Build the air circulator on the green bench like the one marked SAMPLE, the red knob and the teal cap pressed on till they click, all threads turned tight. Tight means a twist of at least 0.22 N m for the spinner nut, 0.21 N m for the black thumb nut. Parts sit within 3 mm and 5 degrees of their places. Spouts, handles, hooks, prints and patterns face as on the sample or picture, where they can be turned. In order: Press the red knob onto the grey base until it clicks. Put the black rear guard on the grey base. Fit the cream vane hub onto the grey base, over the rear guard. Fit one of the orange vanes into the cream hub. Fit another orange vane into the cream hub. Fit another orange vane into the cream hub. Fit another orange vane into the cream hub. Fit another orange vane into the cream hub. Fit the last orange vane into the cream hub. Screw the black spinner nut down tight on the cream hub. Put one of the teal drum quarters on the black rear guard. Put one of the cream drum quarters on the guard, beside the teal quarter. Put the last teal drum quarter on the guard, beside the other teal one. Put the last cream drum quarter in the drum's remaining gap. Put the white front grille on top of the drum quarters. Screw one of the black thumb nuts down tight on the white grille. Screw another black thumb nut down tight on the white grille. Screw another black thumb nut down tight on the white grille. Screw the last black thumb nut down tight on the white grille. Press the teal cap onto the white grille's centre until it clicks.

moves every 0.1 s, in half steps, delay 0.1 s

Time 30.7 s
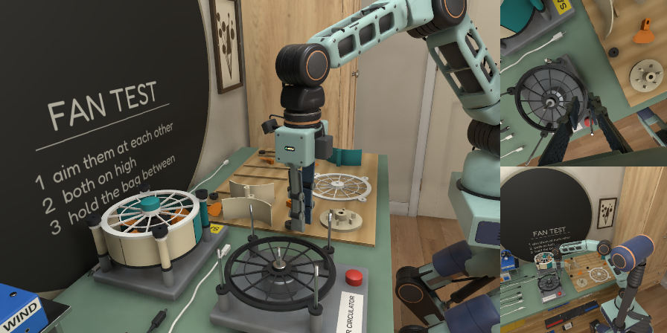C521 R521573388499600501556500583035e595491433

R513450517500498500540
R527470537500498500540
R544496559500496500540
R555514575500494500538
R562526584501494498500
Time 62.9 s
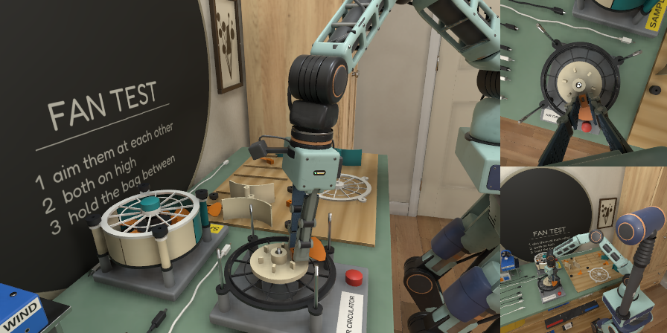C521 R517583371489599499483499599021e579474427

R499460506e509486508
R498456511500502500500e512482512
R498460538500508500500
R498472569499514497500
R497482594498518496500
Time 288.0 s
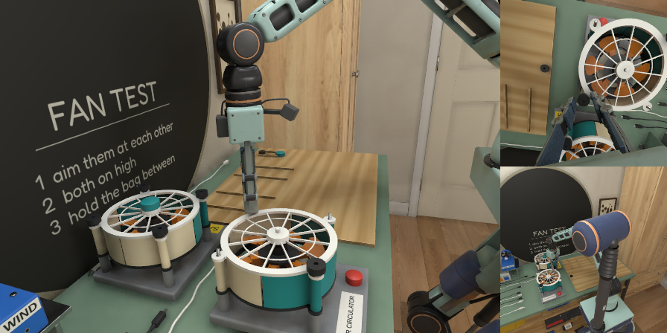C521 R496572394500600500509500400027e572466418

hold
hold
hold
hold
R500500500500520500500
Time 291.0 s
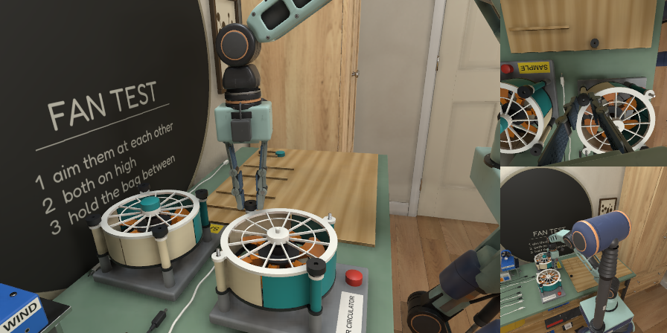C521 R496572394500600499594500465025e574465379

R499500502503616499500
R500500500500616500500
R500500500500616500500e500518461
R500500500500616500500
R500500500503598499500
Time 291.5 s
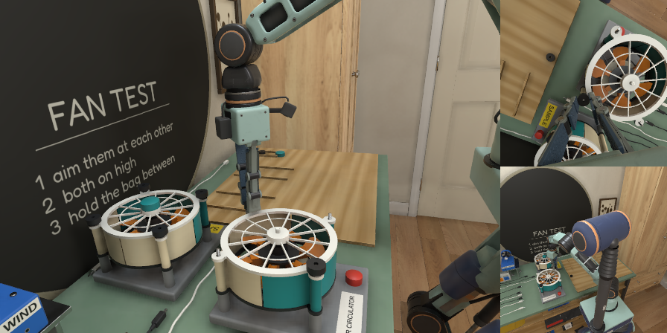C521 R496571394500600499515499401025e574469370

R502500501501576498500
R500502500500544500500
hold
hold
hold
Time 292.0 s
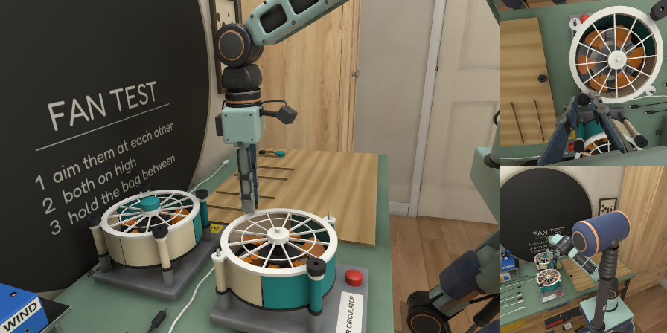C521 R496571394500600499480499402027e574470367

hold
R500502500500504500512
hold
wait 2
R500490500
R500478500
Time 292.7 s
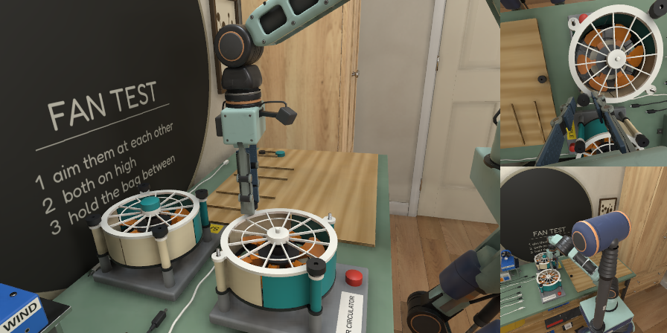C521 R496572394500600499479499402039e574470367

R502470501500494500500
R502474504500486500500
R507482509500470500503
R511488516501448498500
R517494522500430500500
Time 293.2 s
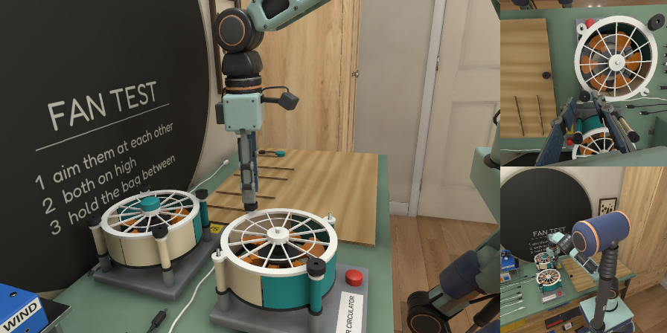C521 R498565396500600500503500400042e577466370

R520500526500422500500
R520500526500418500500
R518502527500416500500
R518506527500416500500
R520508526500416500500
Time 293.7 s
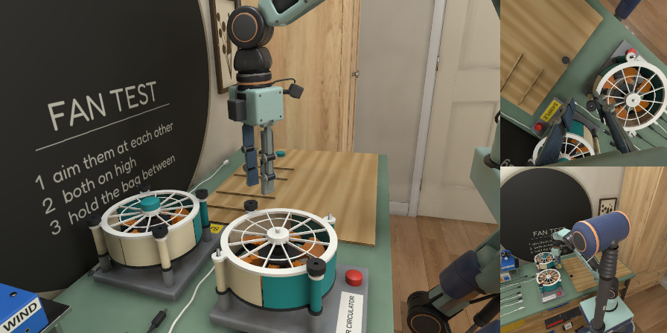C521 R503565402500600500566500425042e580460379

R520508526500416500500
R520508526500418500500
R520512526501418498500
R520514526501416498500
R518516525500418500500
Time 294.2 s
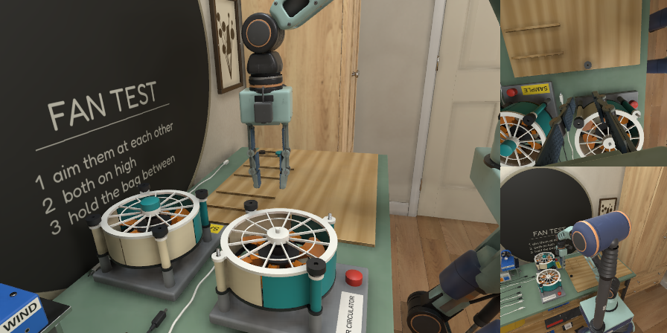C521 R508568409500600500600500495042e582456388

R520518526500416500500
R520520526500416500500
R520524526498416499500
R520528526498416499500e497498524
R520532526500416500500e495500523
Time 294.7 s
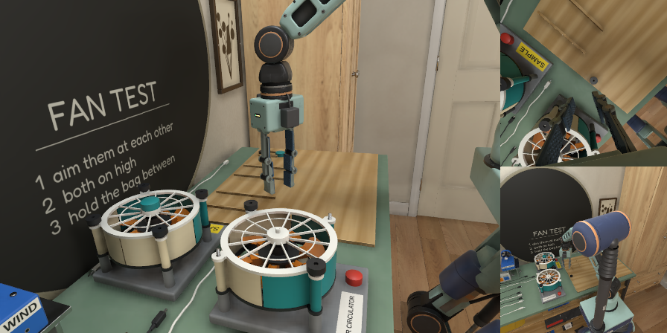C521 R514575417500600500567500574042e583455397

R521542524500418500500
R520554526500420500500
R515562521500432500500
R510564511500454500500
R508558507500474500500
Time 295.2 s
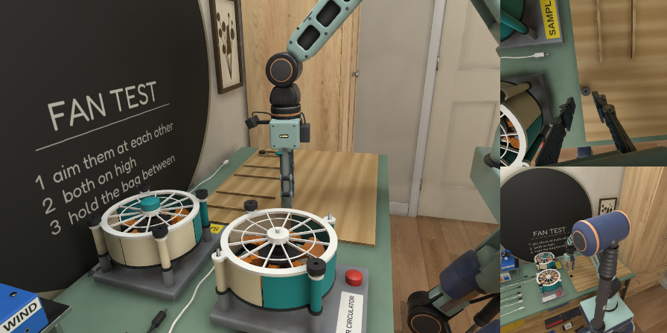C521 R518588422500600500511500599042e578459405

R502540504
R502520501
R501512498
R498506499
hold
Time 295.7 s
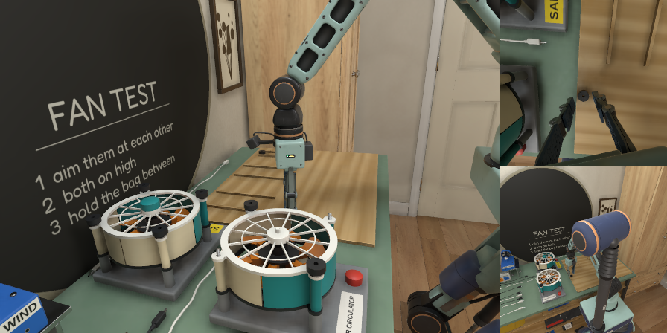C521 R519596423500600500504500600042e575462406

R500500500
hold
hold
R500512500
R500522500
R500524500
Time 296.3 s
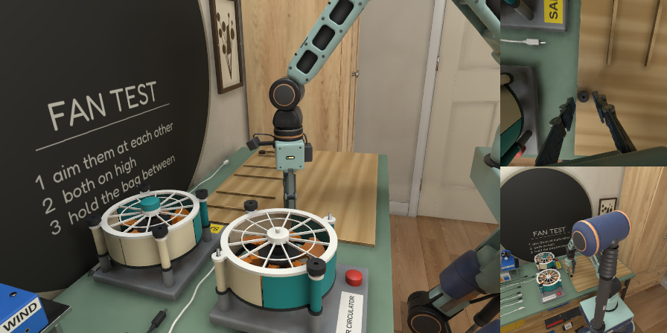C521 R519598423500600500504500600042e573463406

R500520500
R498512499
R498506499
hold
hold
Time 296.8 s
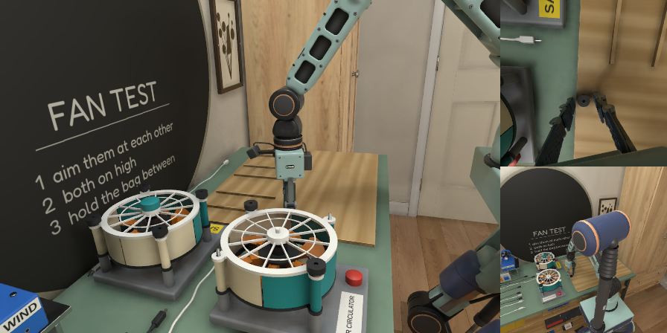C521 R519602423500600500504500600042e571464407

R502502501500500500460
R502502501500500500460
R500500500500500500460
hold
hold
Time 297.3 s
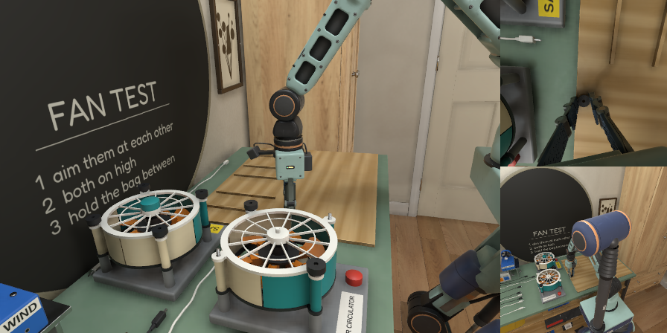C521 R519602423500600500504500600026e571465407

hold
hold
hold
R500484500
R499464497500496500500
R495438490500484500500
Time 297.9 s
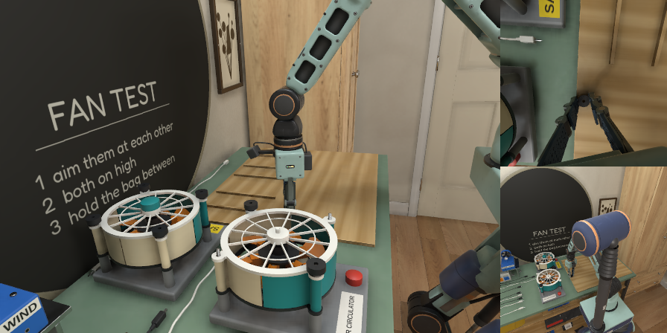C521 R519600423500600500504500600025e574462406

R487416478500468500500
R481410465500448500500
R474412454500430500500
R471426447501420498500
R469440444501416498500
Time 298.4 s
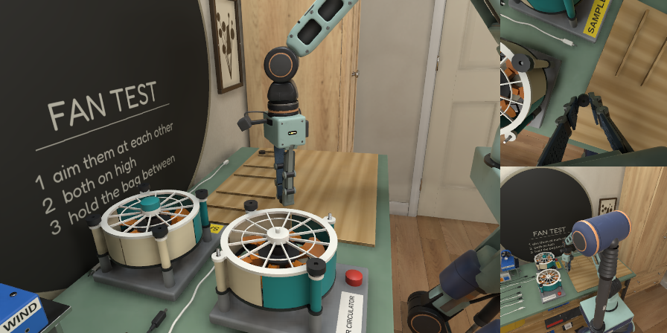C521 R514577414499600500458500591025e584454404

R470452445500418500500
R470458445497418501500
R471464447498418499500
R469468446500416500500
R469470444499418502500
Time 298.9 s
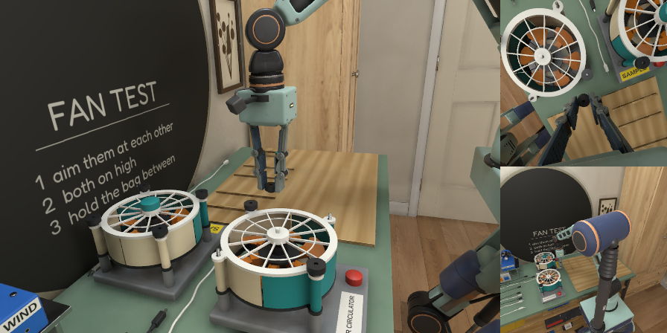C521 R506565399500600500406500533025e582455404

R471474443499418502500
R470478445500416500500e480516490
R470480445500416500500
R470484445500416500500
R472486446500416500500
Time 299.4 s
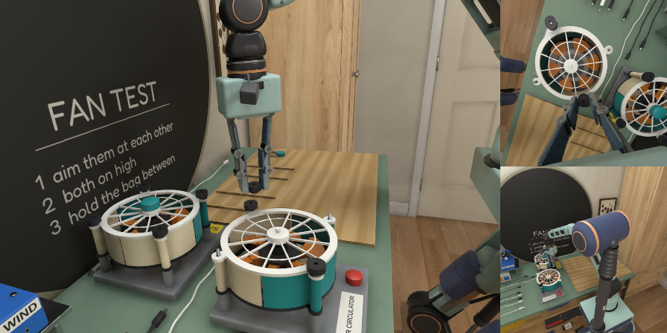C521 R497558384500600501410500455025e576460403

R470490445499418502500
R469492444499416502500
R470498445500418500500
R472504446500418500500
R472512446500418500500
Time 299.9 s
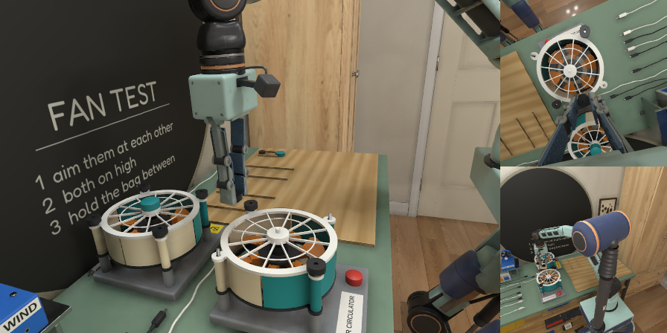C521 R489556369500600501469501405025e567469400

R473520449499422502500
R477532461499440502500
R487538476499462502500
R496534488497480501500
R499524495
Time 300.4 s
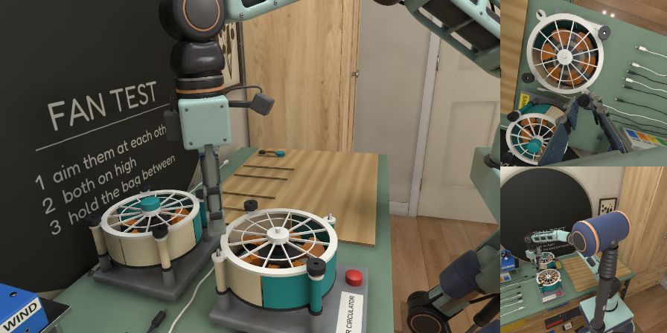C521 R483564358500600500525500403025e560478397

R500514500500500500500
R502508501
R500504500
hold
hold
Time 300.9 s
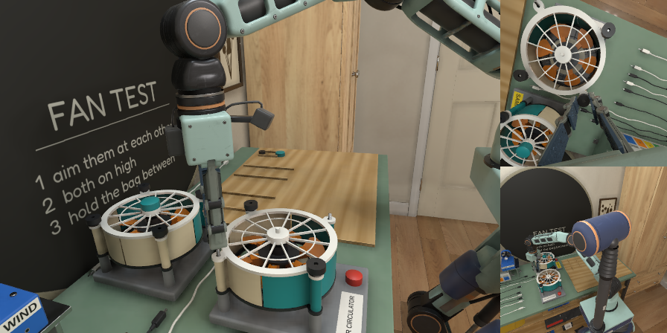C521 R483566358500600500525500403025e559479397

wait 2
R500506500
R499512502499500497500
R499514502
R500510500
R501508498
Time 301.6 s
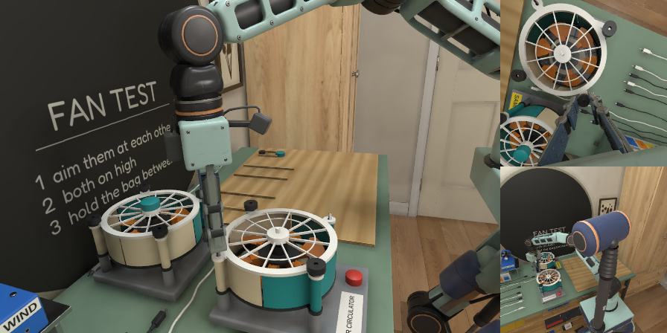C521 R483569358501600500525500403025e558480397

R500510500
R500512500
R500514500
hold
R500502500
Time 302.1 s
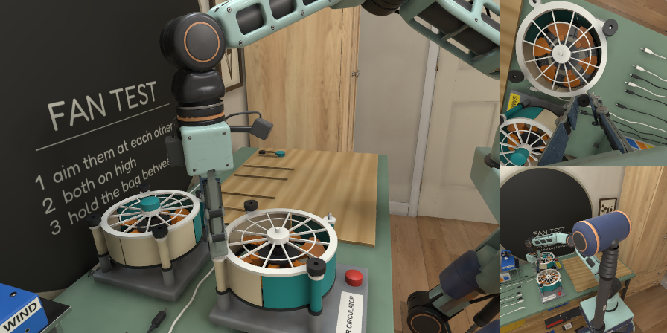C521 R483571358501600500525500403025e558481397

hold
hold
R499500502500520500500
R499500502500544500500
R499500502500572500500
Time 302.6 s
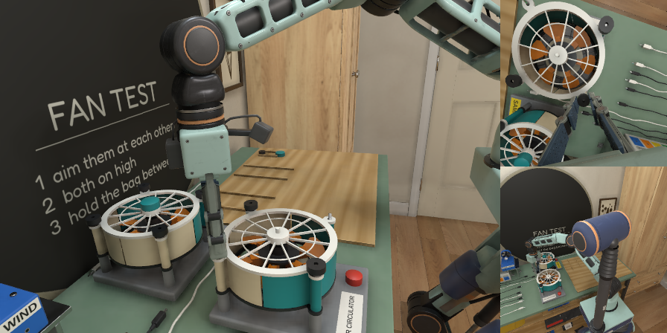C521 R483571358501600500502500400025e558480396

R499500502500596500500
R500500500500608500500
R500500500500612500500
R500500500502612501500
R500500500502614501500
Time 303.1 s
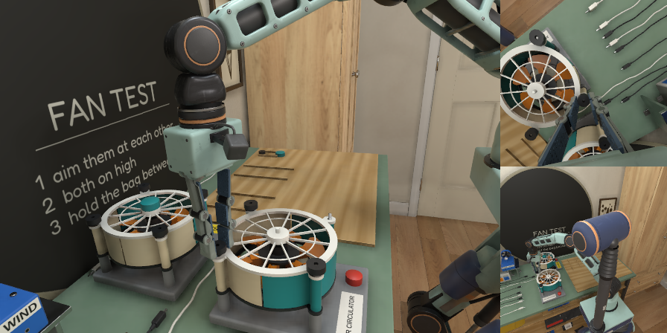C521 R483571358499600499415499448025e561477391

R500500500500614500500
R500500500500614500500
R500500500502614501500
R500500500501614498500
R500500500500614500500
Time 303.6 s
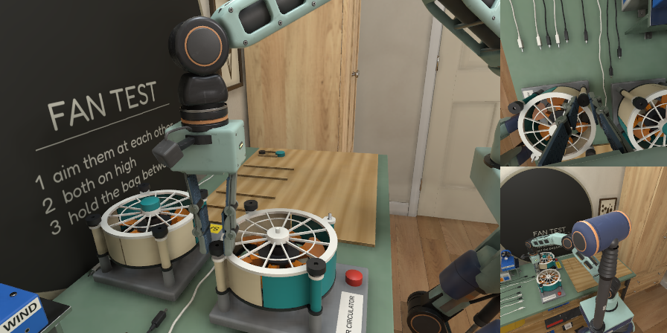C521 R483571358499600500414499552025e563475384

R500500500502614501500
R500500500500612500500
R500500500500612500500
R500500500502614501500
R500500500500614500500e505506468
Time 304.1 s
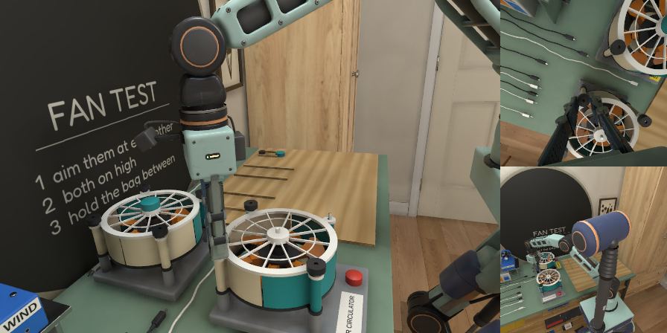C521 R483571358499600501494499600025e565475377

R498500499500614500500
R498500499502612501500
R498500499500614500500
R498500499500614500500
R500500500502612501500
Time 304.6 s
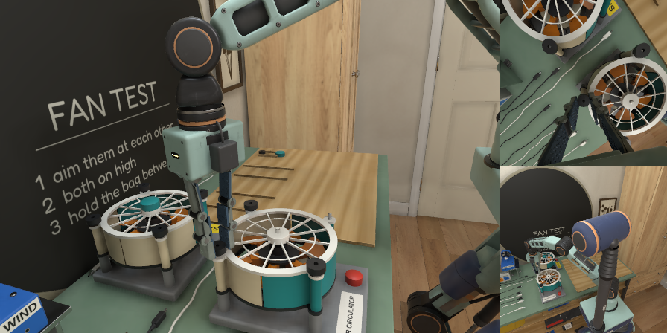C521 R483571358500600501586499552025e566477370

R500500500500614500500
R497500501500614500500
R497500501501614498500
R497500501500612500500
R500500500500612500500
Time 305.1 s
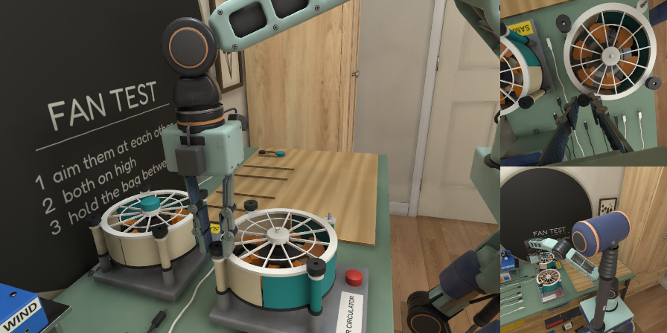C521 R483571358501600500585499448025e567480364

R500498500500610500500
R499498502500608500500
R499498502500584500500
R498498499500558500500
R498498499500530500500
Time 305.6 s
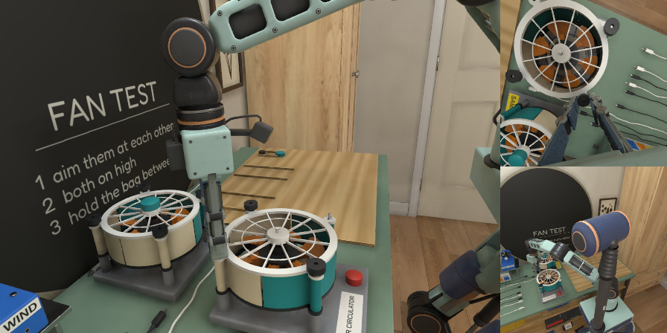C521 R483571358501600499517499401025e568482360

hold
hold
R500498500500500500514
hold
R500500500
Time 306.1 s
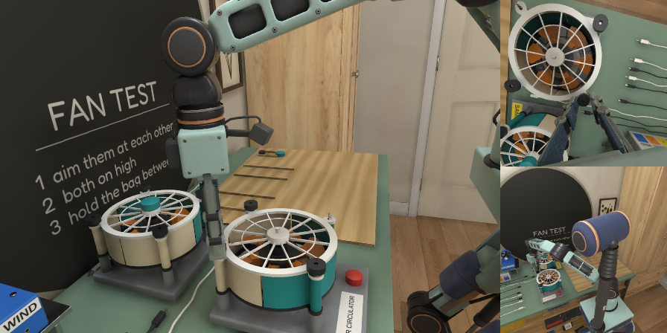C521 R483570358501600499512498401037e568482360

hold
R499502502500496500500
R499500502500482500500
R500500500500460500500e500498500
R501500498500430500500
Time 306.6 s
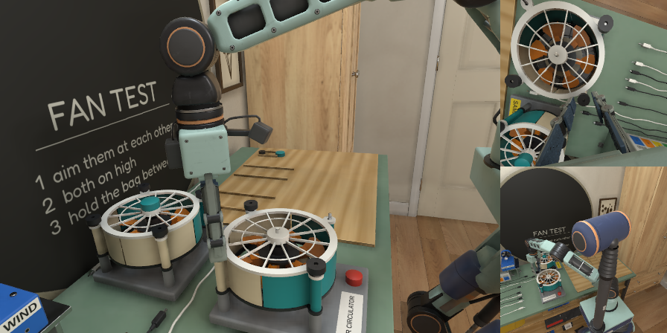C521 R483571358501600499534499406039e568481360

R501502498499404502500
R499500502499392502500
R502500501499388502500
R500500500499390502500
R502500501502390501500
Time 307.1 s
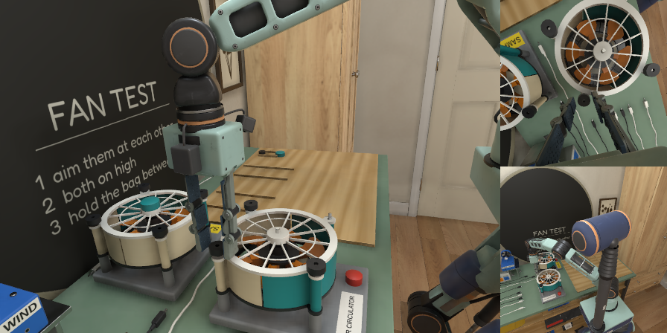C521 R483571358500600499596500470039e567478366

R500500500502390501500
R500500500500388500500
R500500500500390500500
R500500500500390500500
R500500500498388499500
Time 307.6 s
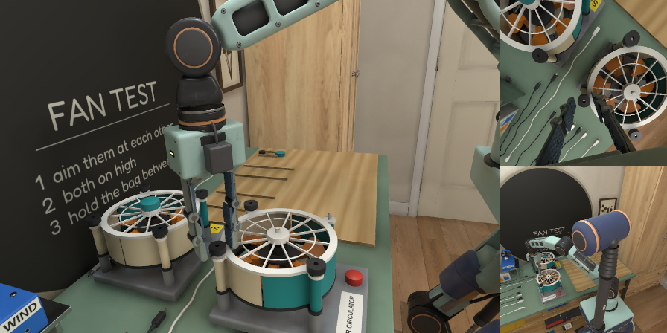C521 R483571358500600500573500568039e566476372

R500500500498388499500
R500498500500390500500
R501498498500388500500
R500500500500388500500e497500517
R499502502500390500500
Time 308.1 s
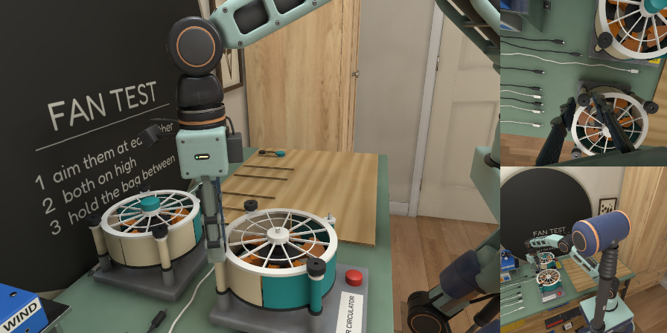C521 R483571358500600500465500594039e564476378

R500500500500390500500
R500500500500388500500
R500500500500390500500
R500500500500390500500
R500500500500390500500
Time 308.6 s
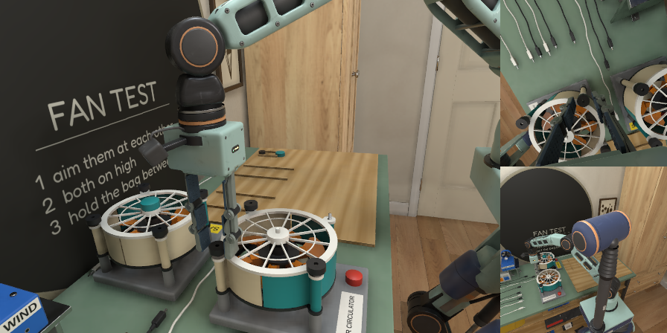C521 R483571358500600500404500526039e563476385

R500500500500394500500
R500500500500416500500
R500500500500444500461
R502500501500470500500
hold
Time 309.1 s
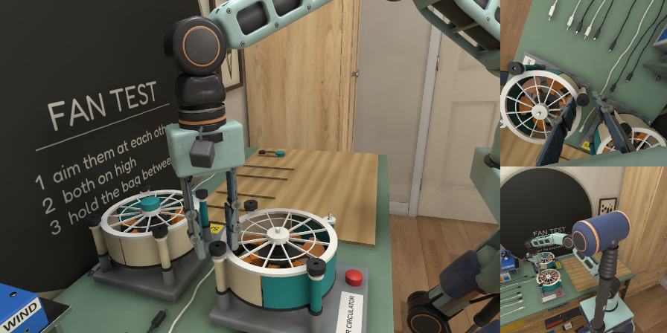C521 R483571358500600500409500460027e561477389

R500500500
hold
hold
hold
hold
R498500499500518500500
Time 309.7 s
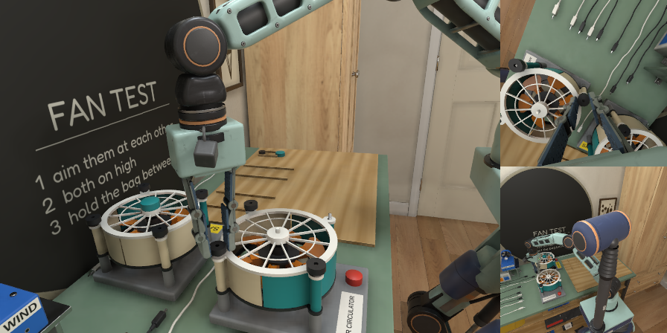C521 R483571358500600500408500460026e561477389

R498500499500542500500
R498500499500572500500
R498500499500596500500
R498500499500606500500
R498500499500610500500
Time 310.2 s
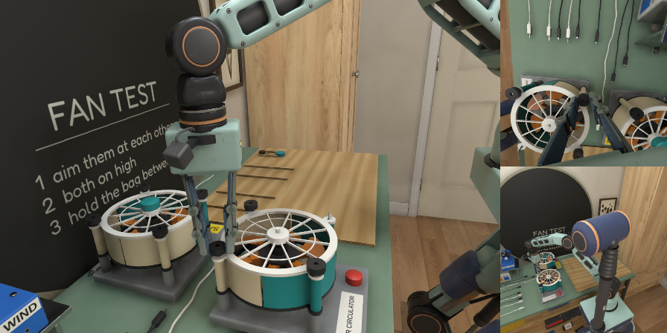C521 R483571358500600500402500520026e563476385

R498500499498612499500
R498500499498612499500
R498500499500614500500
R498500499500612500500
R497500501500612500500
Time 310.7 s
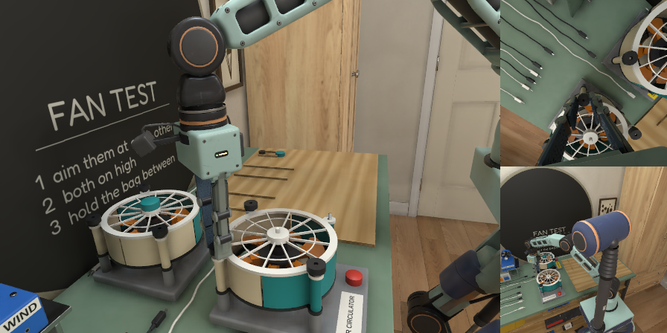C521 R483571358500600500478500598026e564476378

R497500501500612500500
R497500501500612500500e506504471
R497500501500612500500
R497500501500612500500
R497500501500614500500
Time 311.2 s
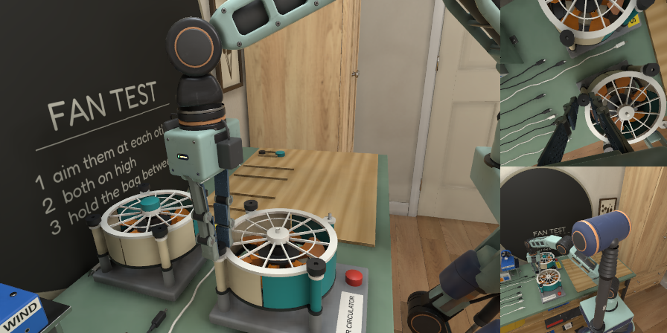C521 R483571358500600500574500567026e566477372

R499500502502614501500
R499500502502610501500
R499500502502610501500
R499500502502612501500
R499500502500610500500
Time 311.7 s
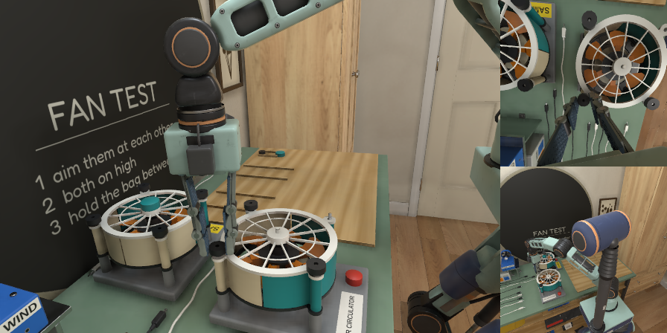C521 R483571358500600499597500477026e567478365

R499500502500610500500
R499500502501608498500
R499500502501604498500
R500500500500582500500
R500500500500554500500e503510483
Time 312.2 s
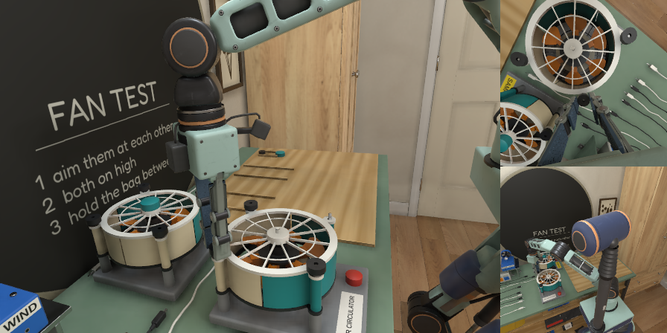C521 R483571358500600499532499405026e568481360

R500500500500528500500
hold
hold
R500500500500500500512
hold
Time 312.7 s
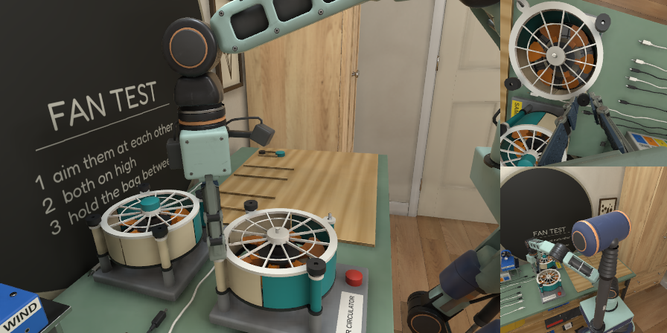C521 R483571358500600499514499401027e569482359

hold
hold
R500500500500496500500
R500500500500480500500
R500500500500460500500
